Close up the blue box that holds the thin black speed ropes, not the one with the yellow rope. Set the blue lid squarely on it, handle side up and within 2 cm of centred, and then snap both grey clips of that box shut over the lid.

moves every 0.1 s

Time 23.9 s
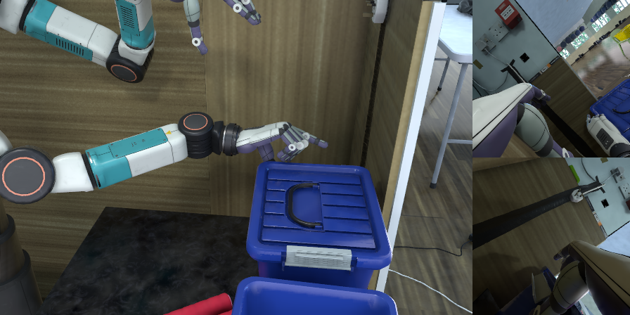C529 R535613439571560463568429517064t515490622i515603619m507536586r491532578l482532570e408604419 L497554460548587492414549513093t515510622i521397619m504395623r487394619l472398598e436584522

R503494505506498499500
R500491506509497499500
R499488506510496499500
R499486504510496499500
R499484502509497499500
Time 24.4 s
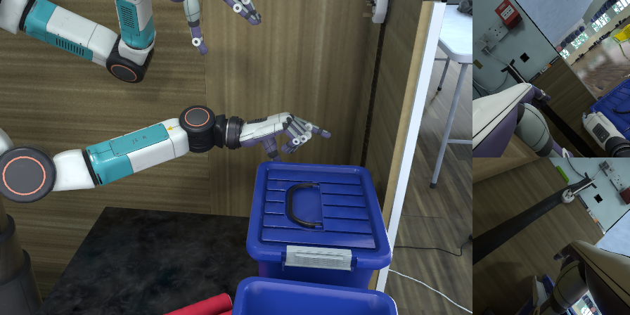C529 R536608442574563477566426509065t515490622i515603619m507536586r491532578l482532570e408604419 L497554460548587492414549513093t515510622i521397619m504395623r487394619l472398598e436584522

R499483499507499499500
R499485497505500499500
R499489494
R499493492501500500500
hold
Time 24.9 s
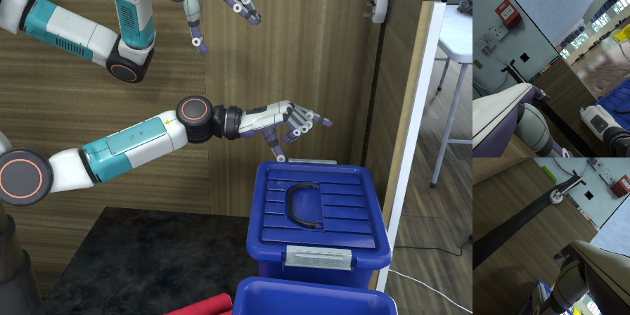C529 R535602440575564483565424504065t516490622i515603619m507536586r491532578l482532570e408603416 L497554460548587492414549513093t515510622i521397619m504395623r487394619l472398598e436584522

hold
hold
R499494502t497501500
R496487503
R487479502502500498500
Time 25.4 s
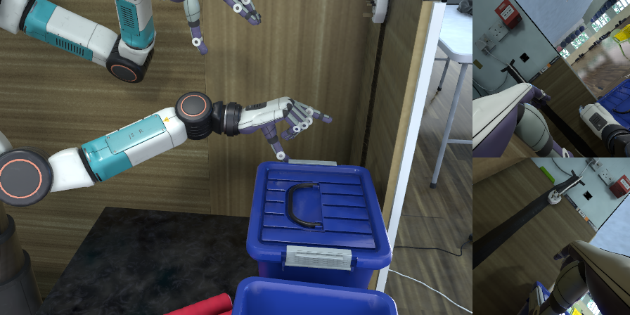C529 R535599440575564483565424504065t515490622i515603619m507536586r491532578l482532570e408603415 L497554460548587492414549513093t515510622i521397619m504395623r487394619l472398598e436584522

R477475497503500497500e490508482
R468474490504500496500t501500500e488507465
R463477484505499496500e483507459
R460482481505499496500e476511464
R459485480505500496500e473512470
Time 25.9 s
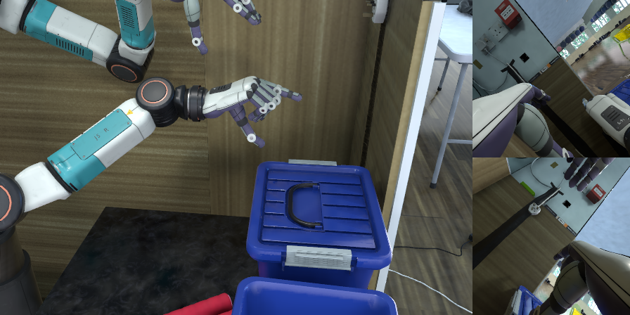C529 R518586435580559488559419498064t515490622i515603619m507536586r491532578l482532570e399608400 L497554460548587492414549513093t515510622i521397619m504395623r487394619l472398598e436584522

R464489481504500496500
R472492483503500497500
R484496490502500498500
hold
hold
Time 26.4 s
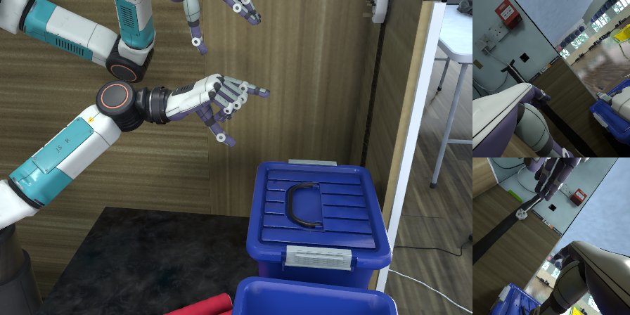C529 R505583429583556491555417494064t515490622i515603619m507536586r491532578l482532570e390612392 L497554460548587492414549513093t515510622i521397619m504395623r487394619l472398598e436584522

hold
hold
hold
hold
hold
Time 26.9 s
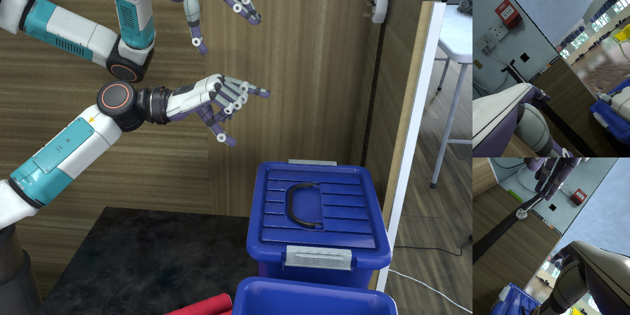C529 R505583429583556491555417494064t515490622i515603619m507536586r491532578l482532570e390612392 L497554460548587492414549513093t515510622i521397619m504395623r487394619l472398598e436584522

hold
hold
